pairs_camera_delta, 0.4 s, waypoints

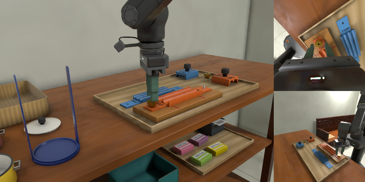R 45 9 707, 4 94 33, -18 -32 93, 38. Camera 322, -4 -94 -33

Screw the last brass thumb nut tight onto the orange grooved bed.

position x=+53 y=-36 z=+65 rotation rx=-0.9 ry=-22.3 rz=-7.9 grip=+3
